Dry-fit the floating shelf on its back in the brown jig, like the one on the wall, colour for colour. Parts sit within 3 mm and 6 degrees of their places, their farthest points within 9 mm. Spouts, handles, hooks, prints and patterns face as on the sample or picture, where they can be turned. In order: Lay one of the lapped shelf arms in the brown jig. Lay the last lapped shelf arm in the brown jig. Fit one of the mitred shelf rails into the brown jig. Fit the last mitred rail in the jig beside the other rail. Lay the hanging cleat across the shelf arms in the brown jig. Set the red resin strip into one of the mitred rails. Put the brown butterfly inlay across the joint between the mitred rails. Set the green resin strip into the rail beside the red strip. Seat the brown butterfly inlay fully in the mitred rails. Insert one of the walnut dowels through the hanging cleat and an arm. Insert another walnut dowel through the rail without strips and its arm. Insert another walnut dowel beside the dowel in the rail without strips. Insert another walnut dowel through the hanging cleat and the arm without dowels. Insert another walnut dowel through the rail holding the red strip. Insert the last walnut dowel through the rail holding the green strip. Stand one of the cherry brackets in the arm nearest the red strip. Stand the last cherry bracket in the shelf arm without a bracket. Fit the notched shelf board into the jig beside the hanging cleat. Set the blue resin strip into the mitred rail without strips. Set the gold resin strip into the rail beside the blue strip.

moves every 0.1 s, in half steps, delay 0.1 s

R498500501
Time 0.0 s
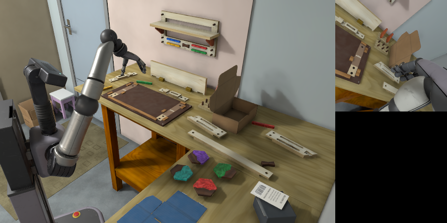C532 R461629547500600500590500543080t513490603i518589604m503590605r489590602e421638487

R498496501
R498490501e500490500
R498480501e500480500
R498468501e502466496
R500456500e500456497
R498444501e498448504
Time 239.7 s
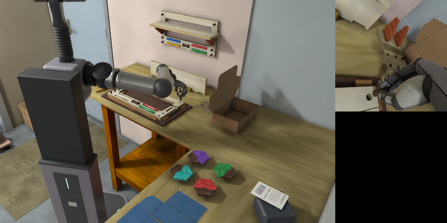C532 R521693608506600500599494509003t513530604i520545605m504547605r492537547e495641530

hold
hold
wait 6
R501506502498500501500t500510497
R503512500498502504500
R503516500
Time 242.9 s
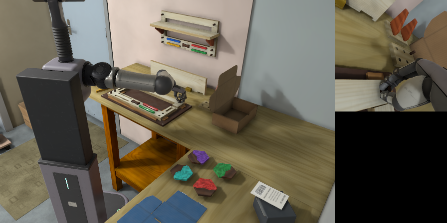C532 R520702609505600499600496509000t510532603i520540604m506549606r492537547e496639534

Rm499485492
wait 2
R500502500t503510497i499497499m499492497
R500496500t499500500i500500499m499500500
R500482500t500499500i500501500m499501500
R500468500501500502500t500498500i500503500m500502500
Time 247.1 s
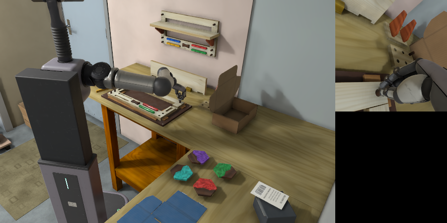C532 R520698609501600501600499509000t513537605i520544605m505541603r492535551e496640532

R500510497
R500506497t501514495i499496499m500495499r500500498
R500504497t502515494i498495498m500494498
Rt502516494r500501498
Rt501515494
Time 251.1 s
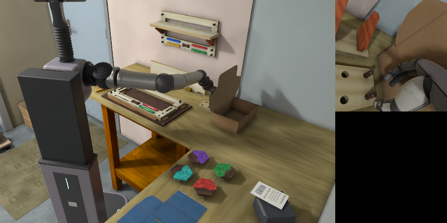C532 R572695594506600500599494509030t513518605i520562605m505560605r492533555e496637536

R497528500t500505500i500496500m500495500
R497534500t500504500i500496500m500495500
R498532501t500504500i500496500m500494500
R499526498t500504500i500496500m500494500
Rt500505500i500496500m500494500
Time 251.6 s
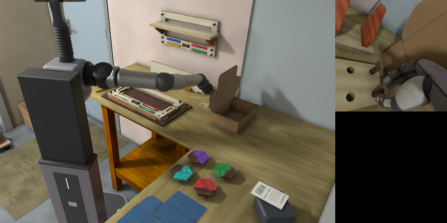C532 R572701594506600500599494509016t513525605i520555605m505552606r492533555e497636538

R497506500t500505500i500496500m500494500
Rt500505500i500496500m500494500
Rt500501500i500495500
Ri500495500m500500499
Rt500500499i500495500
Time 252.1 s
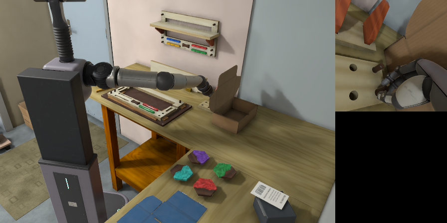C532 R572703594506600500599494509006t513529605i520550605m505546606r492533555e497636539

Rt500504499i499500500m500497499
Rt500508498i499499499m500494499
Rt501511497i499498498m500493498r500500498
Ri499496498
R498494501m499495497r500500497
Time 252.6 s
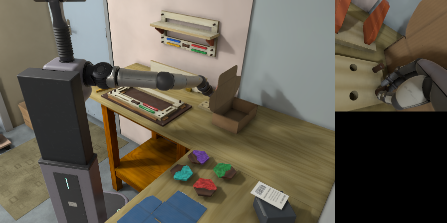C532 R572703594506600500599494509004t513530605i520548605m505545606r492533555e497636539

R498478501
R494456502t500509497r500500498
R482434506
R461422511m500497499r500500498
R423434523
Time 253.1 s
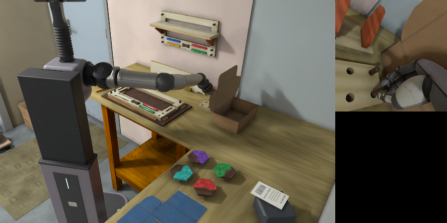C532 R570696595506600501599494509003t513530604i520548605m505544605r492533551e496638535

R387452534t500509497i499495498m500496498r500500498
R356470543t500510497i499494498r500501498
R343478548t500511496i499493498m500495497
R335484551
R332486550r500501499
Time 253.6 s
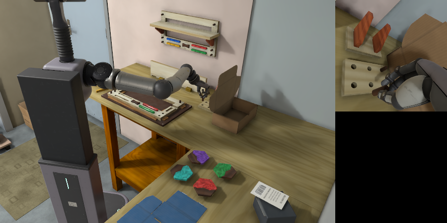C532 R550689601506600501599494509003t513531604i520548605m505544605r492534549e495642528

R331488552500500500500
R331490552
R331492552t499510497m500496499r499501499
R331492552
R332492550
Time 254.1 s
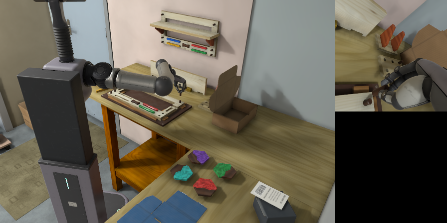C532 R517686612507600501599493509002t513531604i520549605m505543605r492535548e496638533

R332490550
R331490549
R333490548
R335490548
R343492545
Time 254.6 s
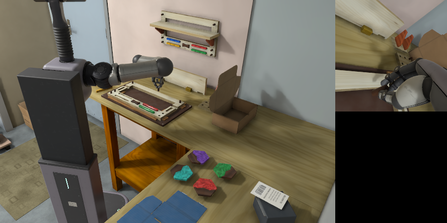C532 R485684623507600501599493509002t513531604i520548605m505543605r491536547e496623557

R366492539e442462619
R395494528e449478590
R434496517e468492555
hold
hold
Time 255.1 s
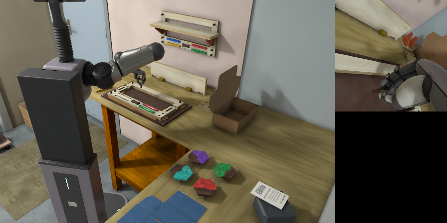C532 R459683630507600501599493509002t513531604i520548605m505543605r491536547e485615581

hold
hold
hold
R497498500 B495496500
B487488500
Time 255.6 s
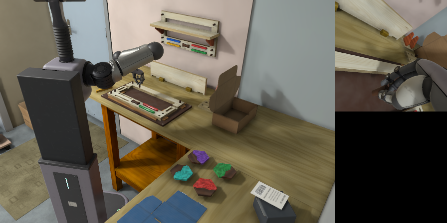C532 R459683631506600500599494509002t513531604i520548605m505543605r491536547e485615580

B478478500
Rt500510496i498492497m500497498 B469470501
B462464501
B458460501
B456457500
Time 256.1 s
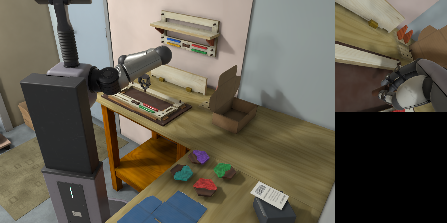C532 R472683610506600501599494509002t513531604i520548605m505543605r491536547e499615561

B454456501
B455457501
B458460501
B464465500
B470472500
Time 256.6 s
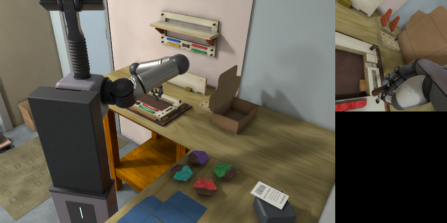C532 R490682583506600501599494509002t513531604i520548605m505543605r491536547e516615534

B478479500
B487487500
hold
hold
hold
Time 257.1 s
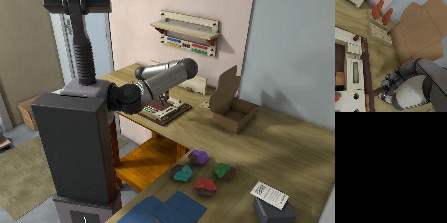C532 R495682576506600501599494509002t513531604i520548605m505543605r491536547e521615527

hold
hold
Rm500498499
hold
hold
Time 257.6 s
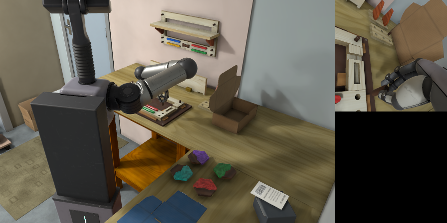C532 R495683576506600501599494509002t513531604i520548605m505543605r491536547e521615527

R498510501
R500524500
R500540500
R498548501
R498548501
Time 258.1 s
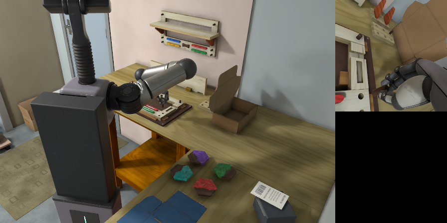C532 R495687576506600501599494509002t513531604i520548605m505543605r491536547e521616528

R498542501
hold
R499514498
hold
hold
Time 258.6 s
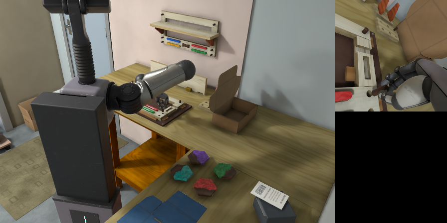C532 R495693577506600501599494509002t513531604i520548605m505543605r491536547e520619530

hold
R497506500506502498500
R499512498512502496500
R499514498
R499514498
R497514500
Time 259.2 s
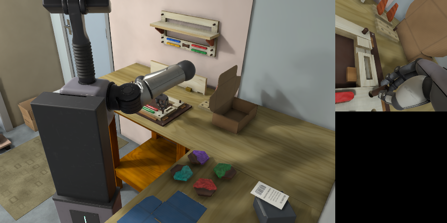C532 R495695577508600505599492508002t513531604i520548605m505543605r491536547e520620531

R497514500
R497512500
R497510500t501510498i498491497m500498500
R499510498
hold
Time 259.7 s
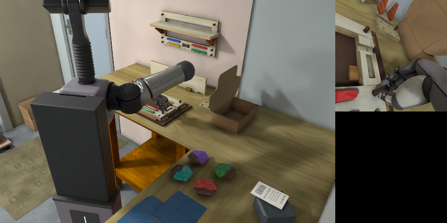C532 R495697577508599506599491508002t513531604i520548605m505543605r491536547e520620531

hold
hold
R497514500t502516493i498489495m500496497
R494520499t502521490i497487494m499493496e497516507
R496526501t502521490i497486494
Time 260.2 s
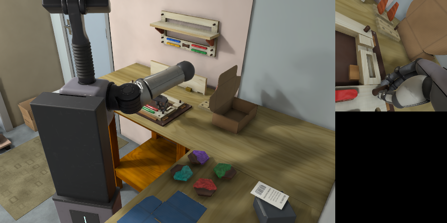C532 R495698577508599506599491508001t513531605i520548605m505543605r491536547e520621532

R497530500t502522491i497485494m499493497
R499532498t503520492i497483493m500495498
R498532497
Rt503517493m500492495
Ri499482493
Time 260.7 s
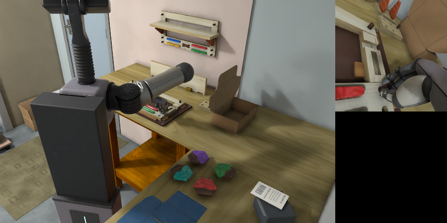C532 R495702577508599507599491508000t513534604i518551606m504539604r491536547e519623533

R500510497t503520490i500484494
R502504496
R503502498
hold
hold
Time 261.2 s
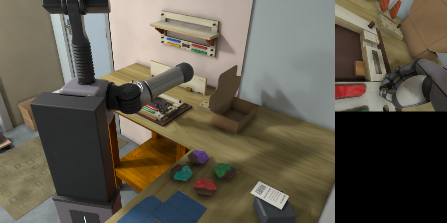C532 R495702577508599507599491508000t513535603i519551606m504538603r491536547e519623533

hold
R500500497t502515494i499488496m500496497
R500496497t500505498i500496499m500498499
R502482499498500501500t500499500i500501500m500501500
R501468502496500505500t500498500i499502500m500503501
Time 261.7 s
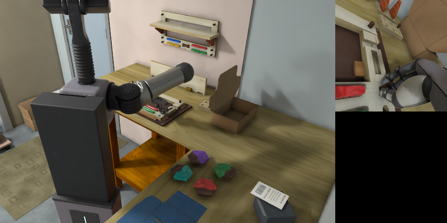C532 R495701577508599506599491508000t513534603i520551606m504537603r491536547e519623533

R501464504493500510500t500498500i499503500m500504501
R499468506489500515500t500497499i499504499m500505500
R498482504489500513500t500490500i500508499m500516501r500499504
Ri500505500m501515502
Rt499492501i501502500m501512502r500499504
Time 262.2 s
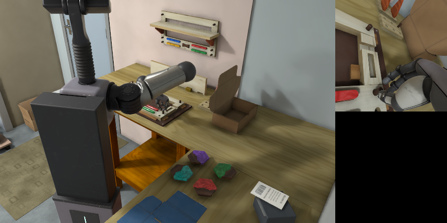C532 R495696577502600501600498508009t513529603i519556606m504545603r491536548e521620530

Rm501506501r501499504
R497498500r501499504
hold
R500496500t500497500i500503500m500504500r500500502
R510486503t500494500i500506500m500506500
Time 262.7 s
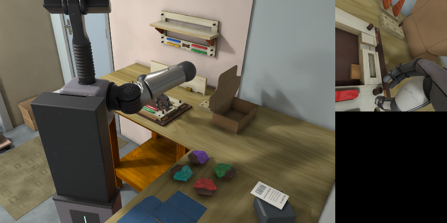C532 R495696578500600500600500508025t512521604i520558606m505558605r492534554e521620529

R527474508m500506500
R566472520e524500461
R604478532e532506448
R635488542500500497500e530510449
R653494546e525510455
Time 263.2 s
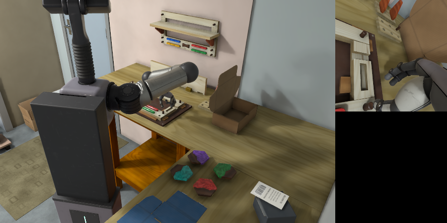C532 R506692581500600500600500508036t512515604i520564606m505564605r492534555e525620522

R660496549501498494500e518512467
R661498547e512512479
R664498548501500494500e505514494
R664498548501500494500
R665496550501500494500
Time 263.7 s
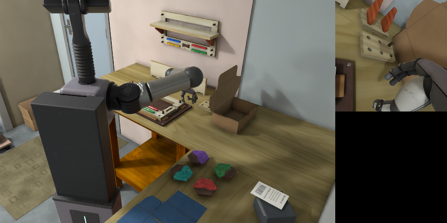C532 R535692590502600500600498509037t512515604i520564606m505564605r492534555e527622518

R662496549
R657498548501498494500
R646500546
R617508537504500495500
R583516527504500495500
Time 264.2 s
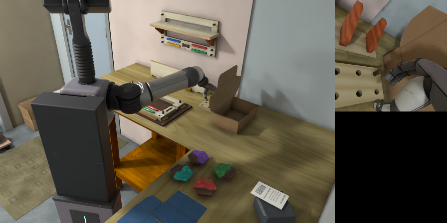C532 R570692600504600499600496509037t512515604i520564606m505564605r492534555e522627530

R546514516
hold
hold
hold
R497500500
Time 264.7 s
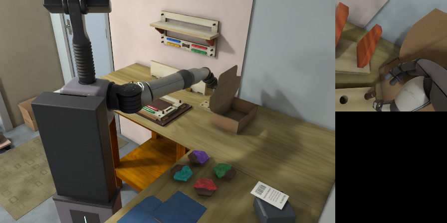C532 R578694603506600500599494509037t512515604i520564606m505564605r492534555e519632534

hold
Rt500505500i500495500m500496500
R497502500i500494500m500495500
R497508500t500505500i500494500m500495500
R496514498t500504500i500494500m500495500
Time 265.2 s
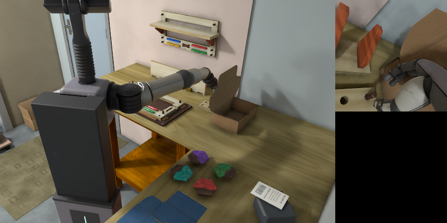C532 R578695603506600501599494509029t512519604i520560606m505561605r492534555e519632535

R498520497t500504500i500494500m500495500
R498526497i500494500m500495500
R498532497t500504500i500494500m500495500
R499532498t500504500i500494500m500495500
R497526500t500504500i500494500m500495500
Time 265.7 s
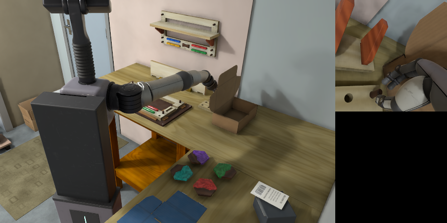C532 R578700603506600500599494509016t512524604i520551606m505553605r492534555e517635536

Rt500504500i500493500m500495500
Rt500504500i500493500m500495500
Rt500504500m500494500
Rt500499500m500496500
Rt500505499i499497499m500498499
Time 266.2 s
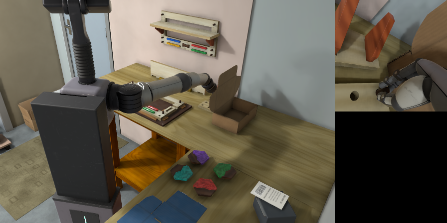C532 R578703603506600501599494509005t513528605i521543606m505547606r492534555e517637537

Rt501510497i499497499m500497498r500500498
Rt502514495i498496498m500496497
Rt501509497i499498499m500497498r500500498
Rr500500498
Rr500500498
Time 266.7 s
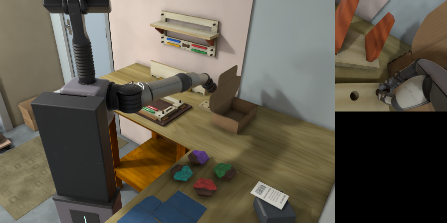C532 R578703603506600501599494509002t512529604i520540605m505547606r492534553e517637537

Rm500495498r500500498
hold
R498498497i500501500r500500498
R498496497
hold
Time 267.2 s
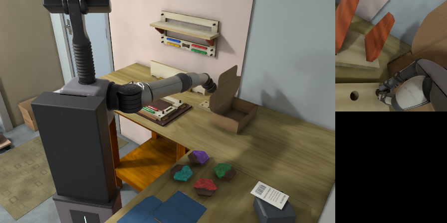C532 R578703603506600501599494509002t512529604i520540605m506547606r492534551e517637537

Rm499495497r500501498
hold
hold
R498478497
R498458497e513478484
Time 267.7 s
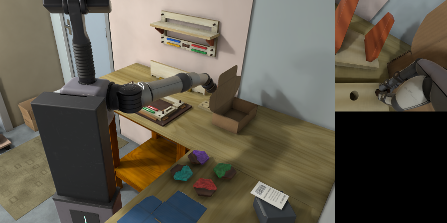C532 R578703603506600501599494509002t512529604i520540605m505547605r492535548e517637536

R491432494e523460477
R480418492
R444430481
R407458466
R374482454
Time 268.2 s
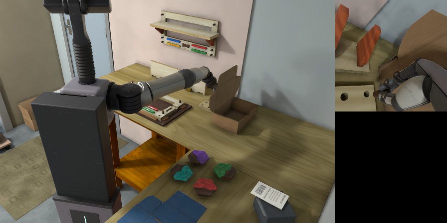C532 R574691601506600501599494509002t512529604i520540605m505547605r492535548e523626528

R357492447t502510497m500494497r500501499
R347496444t502511497
R345498444i500499500
R343500442m500493497
R345500444
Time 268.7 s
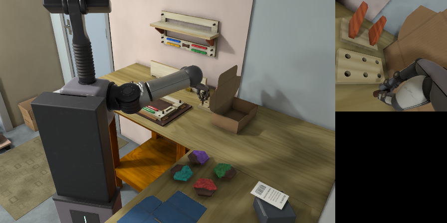C532 R546690591506600501599494509002t512530604i520541605m505547605r492536547e527619517

R345500444
R345498444
R345500444e484486529
R345498444e476488542
R347500444e468490555
